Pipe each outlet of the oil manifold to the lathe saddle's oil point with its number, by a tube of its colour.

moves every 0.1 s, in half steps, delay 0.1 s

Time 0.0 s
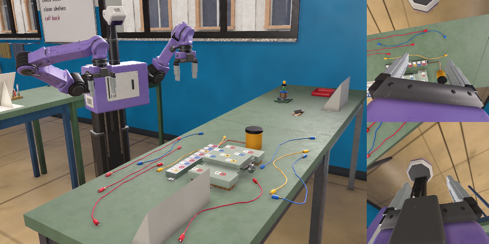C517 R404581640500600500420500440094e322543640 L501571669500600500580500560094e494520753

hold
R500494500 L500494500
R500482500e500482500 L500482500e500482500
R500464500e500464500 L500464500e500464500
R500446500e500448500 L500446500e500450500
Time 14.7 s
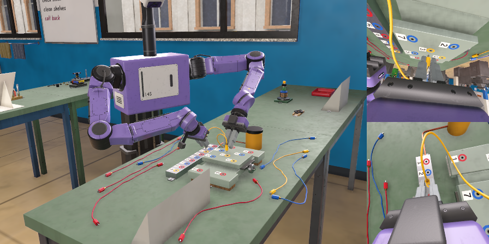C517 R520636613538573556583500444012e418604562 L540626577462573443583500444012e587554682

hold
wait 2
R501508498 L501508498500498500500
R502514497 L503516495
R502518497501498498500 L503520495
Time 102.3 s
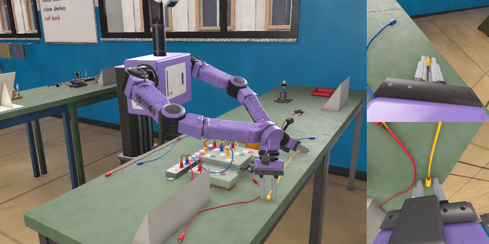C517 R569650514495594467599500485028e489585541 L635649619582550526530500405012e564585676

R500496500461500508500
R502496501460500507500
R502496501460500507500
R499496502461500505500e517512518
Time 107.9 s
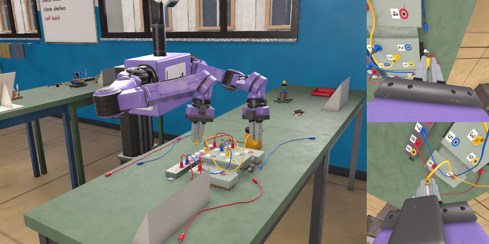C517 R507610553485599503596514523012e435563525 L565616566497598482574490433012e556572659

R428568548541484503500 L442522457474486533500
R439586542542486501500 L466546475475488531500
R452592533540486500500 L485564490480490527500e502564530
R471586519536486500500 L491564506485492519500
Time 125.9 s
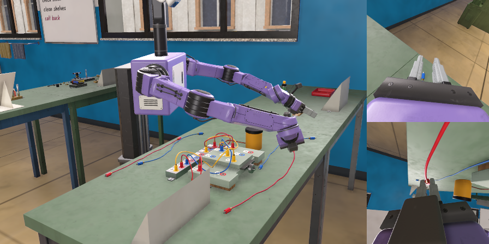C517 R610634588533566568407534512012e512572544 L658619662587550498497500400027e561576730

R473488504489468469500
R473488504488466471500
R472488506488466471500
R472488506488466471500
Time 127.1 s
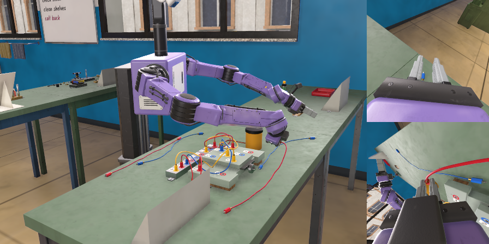C517 R594626590526564573453574452012e500574534 L658619662587550498497500400027e561576730

R472482506489468469500
R472484506488466471500
R471482505488466471500
R472482503488468471500
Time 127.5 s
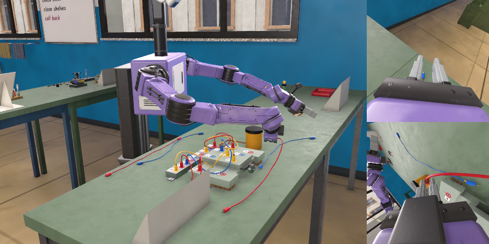C517 R589623591523564573483577438012e495573532 L658619662587550498497500400027e561576730

R472480506489468469500
R472482506488468471500
R472480506488466471500
R473480504486466470500e481502492
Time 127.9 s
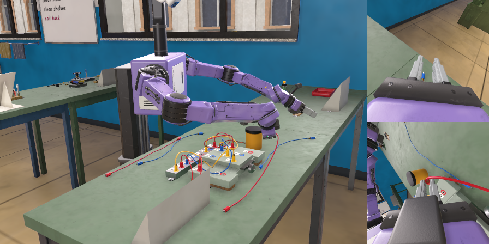C517 R584620592521565573507573432012e492572530 L658619662587550498497500400027e561576730

R473480504489466469500
R473482504489468469500
R473482504488468471500
R472482506486468470500
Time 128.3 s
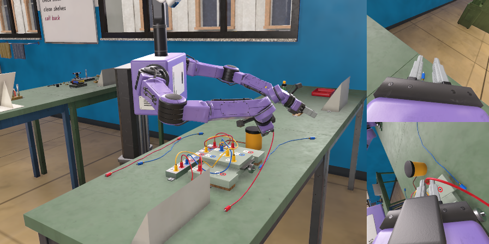C517 R579616592519566572536564432012e489572529 L658619662587550498497500400027e561576730

R472484506488466471500
R473486504489466469500
R476488504489466469500
R476492504488468471500
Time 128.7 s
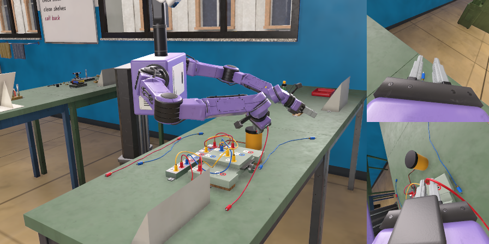C517 R574614593517568571561550438012e486571527 L658619662587550498497500400027e561576730

R477498506488468471500
R478506505488468471500
R479516503487468468500
R482526502487468468500e488512500
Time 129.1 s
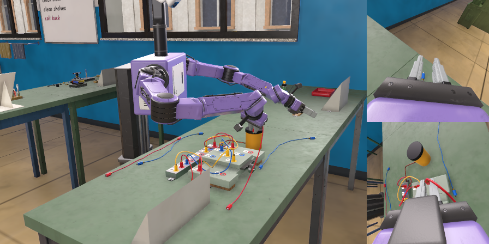C517 R570614594516570569580532449012e483571526 L658619662587550498497500400027e561576730

R483546503488468471500e492520502
R489562502488468471500e495526504
R492570502489470473500
R497566501489476476500
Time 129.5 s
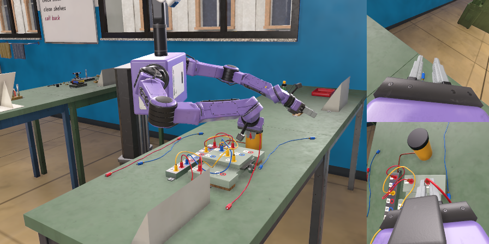C517 R568622594516572568593511466012e481574526 L658619662587550498497500400027e561576730

R500552500492482483500
R500538500495490490500
R500520500
R500508500499498497500
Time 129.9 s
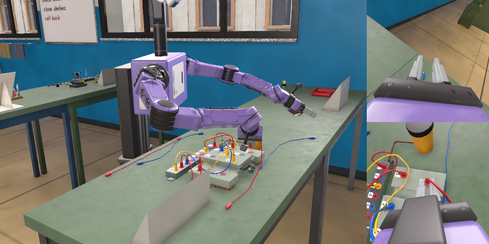C517 R567632594516573566597501476012e482577527 L658619662587550498497500400027e561576730

hold
hold
hold
hold
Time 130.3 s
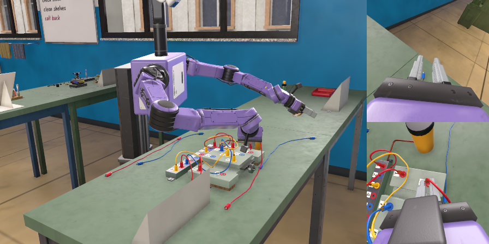C517 R567632594516573566597500476012e482577527 L658619662587550498497500400027e561576730

R500506500
R500514500502502501500
R500518500
R500516500
R500514500
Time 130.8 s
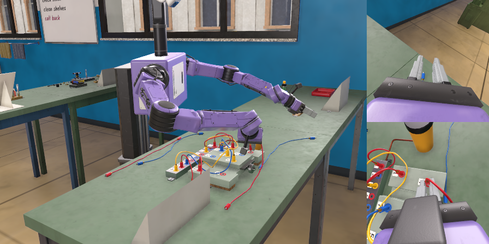C517 R568634594516573567597500476012e482578528 L658619662587550498497500400027e561576730

R500516500
R500518500
R498520499
hold
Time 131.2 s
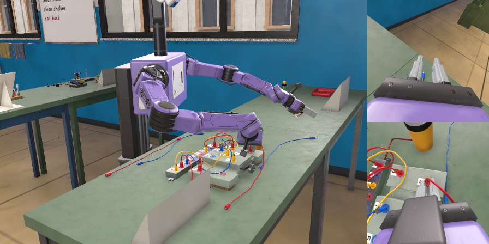C517 R568636594517572567597500476012e482579528 L658619662587549498497500400027e561576730

hold
hold
R501520498
R501522498
R501526498
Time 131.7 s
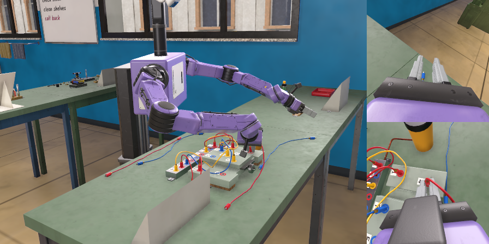C517 R568636594517572568597500476012e482579528 L658619662587549498497500400027e561576730

R501526498
hold
R501522496
hold
hold
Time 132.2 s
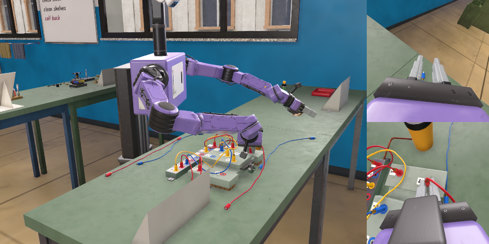C517 R568637594517571568597500476012e482579528 L658619663587549498497500400027e561576730

R499510497
R498502499
R498500499
hold
hold
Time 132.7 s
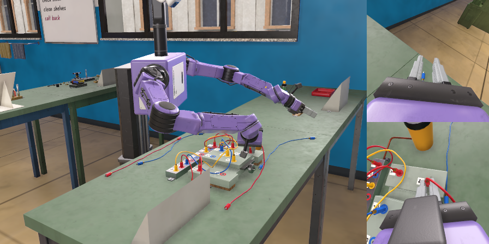C517 R568637594517572567597500476012e482579528 L658619662587550498497500400027e561576730

hold
hold
R498498499497498501515
hold
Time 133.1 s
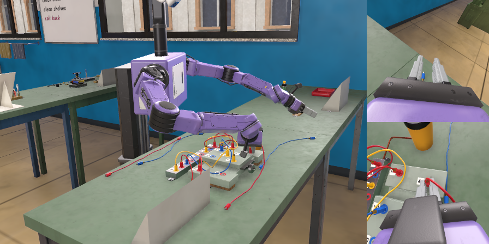C517 R568637594517573567597500475012e482579528 L658619662587550498497500400027e561576730

hold
R500500500500500500500
R500500500e499508502 L499500502
R498492492 L499504509
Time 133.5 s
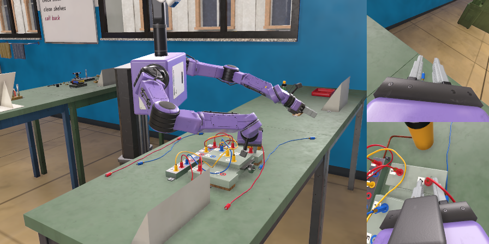C517 R567637594516573566597500476027e482578528 L658619662587550498497500400027e561576730

R495480482 L499506516500498500500
R491460466493500503500 L496508524500496500500
R487444454485500505500 L495510530500494500500
R486426448474502507500 L494512534500494500500
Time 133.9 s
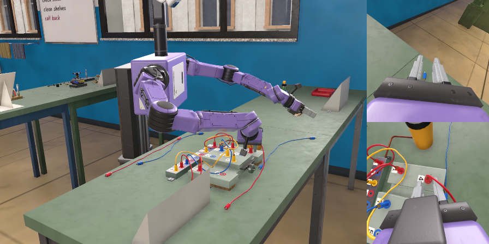C517 R566632590516575565597500476027e479576526 L658620665587550499499500400027e561576732

R486416448465502510500 L495512537500494500500
R491422448459500511500 L494512542500494500500
R495438446456500512500 L495514544500494500500
R500460445458500513500e528480504 L495516544500494500500e490510527
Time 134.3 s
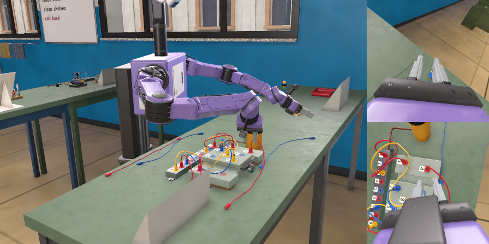C517 R564620581513586550597500475027e479569525 L657622671587550502502500400027e560576735

R503472445458500513500e533486507 L495516544500492500500
R504486443457500515500 L494516546500492500500
R505492441455500514500 L494516546500494500500
R507498442456502512500 L494516546500494500500
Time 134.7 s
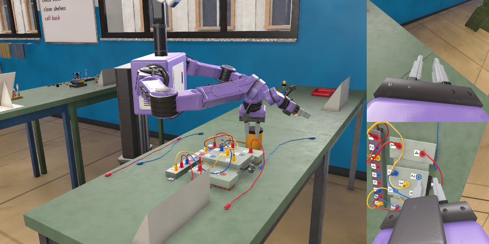C517 R565614571506597525597501475027e484566526 L656625679587550506506500400027e558578740

R509502442456502512500 L494516546500494500500
R509506442456500512500 L494516546500494500500
R509508442456500512500 L494516546500494500500e484508528
R509510442456500512500 L494516546500494500500
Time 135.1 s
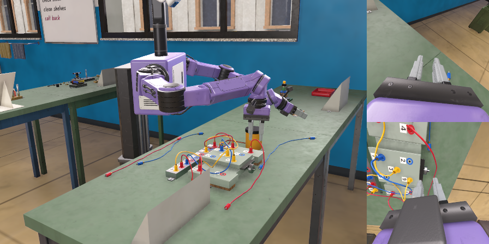C517 R566614561498600498596501474027e490563528 L654628688586549509510500401027e556577745

R509512442456500512500e537498517 L493516548500494500500
R509516442458500513500e532506516 L493516548500494500500
R508518443459502511537 L493516548500494500521
R510520444457502510500 L494516546500492500500
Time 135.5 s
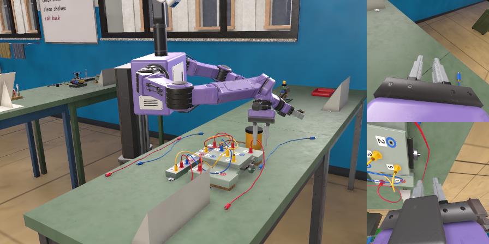C517 R568616550491595472596501473027e497562531 L653631696586550512514500401027e553579750

R510520444456500512500 L495516544
R509520446456500512500 L493516543500494500500
R511520447458500513500 L493514543500494500500
R510520449457500510500 L494514542499494502500
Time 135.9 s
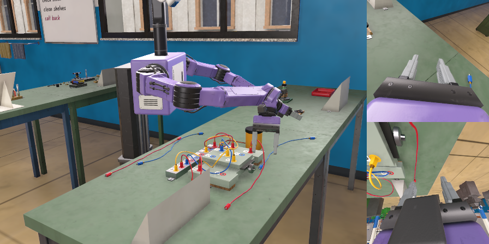C517 R570620539484584447596501472064e503563535 L652634705586549515518500402048e551578754

R508520451457500510500e536518526 L495514540499494502500
R508518455457500510500e535520527 L495514537500494500500
R507518459459500511500e534518529 L493512533502494501500
R507514467465500510500e534506529 L495508530502494501500
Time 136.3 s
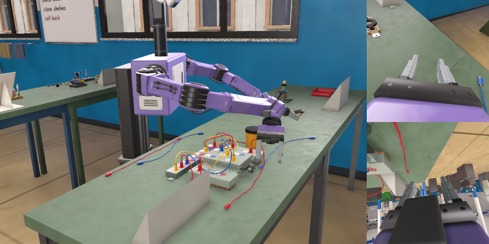C517 R572623530478565427596500472064e509565539 L651637712585550518521500402048e549578757

R503512473474500507500e524502523 L496508524500494500500
R504506483485500505500 L498506513e495504504
hold
hold
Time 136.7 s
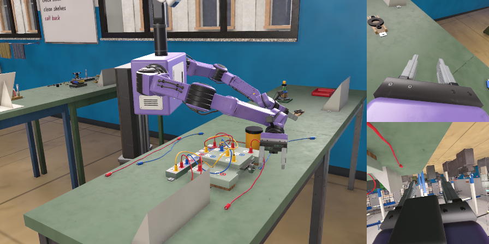C517 R573625525475550417596500471064e514566544 L650638717584550521525500403048e547578758

hold
hold
B500500499
B500500490
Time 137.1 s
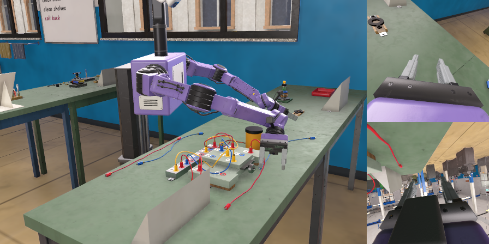C517 R573626525475549417596500471064e514567544 L650638717584550521525500403048e547579758

B500500473
R497500498 L499498497 B500500454
R494502494 L500498493 B500500441
B500500436
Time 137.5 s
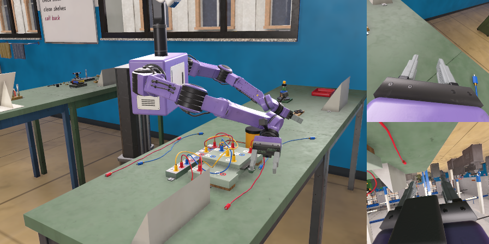C517 R561625516468549419593500463064e506567541 L654638700586550514516500401048e554579752

B500500438
L500498500500502500500 B500500447
L501500503 B500500461
R502498504 L499500504 B500500480
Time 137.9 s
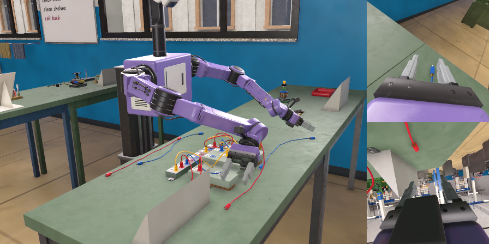C517 R534626500454550426585500448064e484567534 L658638665587550499498500400048e569579734

hold
R505498503 L500500507500498500500
hold
L501500503
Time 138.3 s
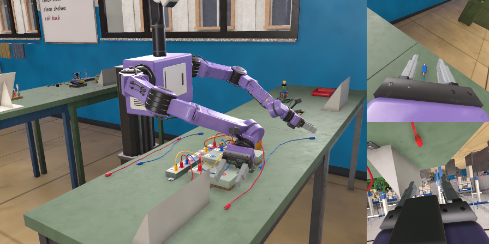C517 R531625499453549427584500446064e479567534 L658638662587550497497500400048e571579730

hold
hold
hold
hold
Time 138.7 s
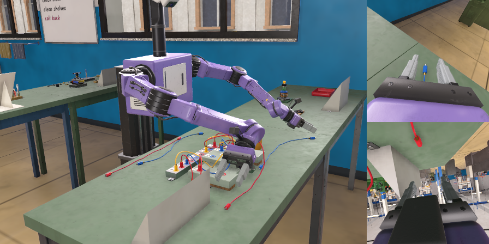C517 R532626499453549427584500446064e480567534 L658638662587550498497500400048e571579730

R499516502
R499534502
R497560501
R500572500501500498500
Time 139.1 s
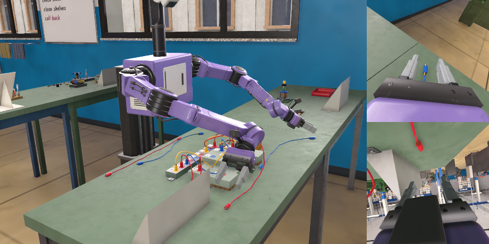C517 R531629499453549427584500446064e480568534 L658638662587550498497500400048e571579730

R500558500e508534510
hold
hold
hold
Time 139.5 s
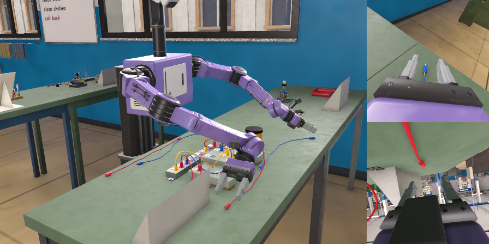C517 R531638499453550427584500446064e482573536 L658638662587550498497500400048e571579730

hold
hold
R506520513512496493462 L499518502500496500478
R510538525520494487500 L496536502500492500500
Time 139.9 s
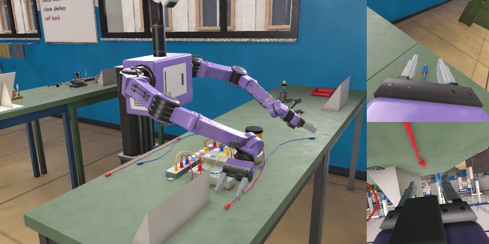C517 R532639500454552428584500446043e482573536 L658639662587550498498500400042e571579730

R508546524518494488500 L494546501
R504540512510496492500 L496540499
R501532503 L498532499
R500524500 L500524500
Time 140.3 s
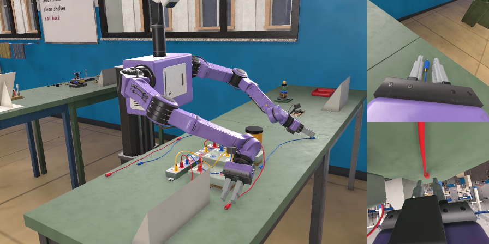C517 R533646503459560431586500449026e480575535 L658645662587550501501500400026e572581728

R500516500 L500516500
R500510500 L499510502
hold
L500502500
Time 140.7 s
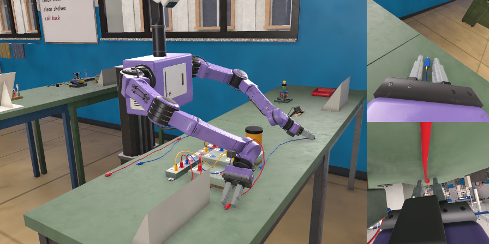C517 R533649503459560431586500449026e481576536 L658648662587550501501500400026e572583726

hold
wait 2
R500500500500500500474 L500500500500500500474
hold
hold
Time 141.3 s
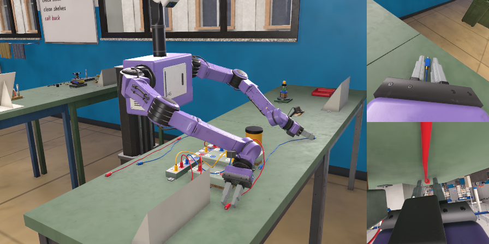C517 R533649503459560431586500449017e481576536 L658649662587550501500500400013e572583726

hold
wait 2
R499492502503500499500e491502496 L500492500
R500484500508498498500 L500484500500498500500
R498472499516498494500 L500470500
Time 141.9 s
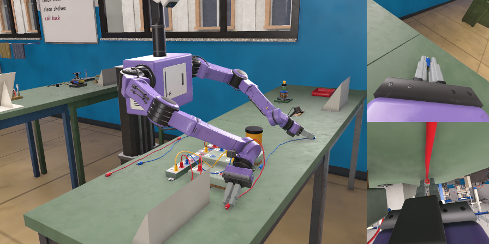C517 R533648503460561432586500449012e481576536 L658648662587550501501500400012e572583726

R499460502523496491500 L499462502498496499500e500492512
R495440516528496490500 L504460512499496497500e496494517
R493422536531494489500 L511466524499496497500
R491410558532494487500 L519474536501496498500
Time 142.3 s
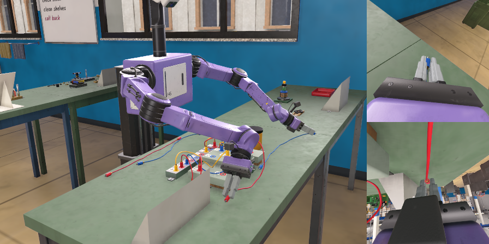C517 R532640504465572440588503452012e474572532 L658642663587549502503500400012e571581728

R488408573534494489500e443454477 L523480546501496498500
R485416586534494489500 L528484552499496497500
R485428593535494490500 L529486557499496497500
R485442600534494489500 L533486560499494497500
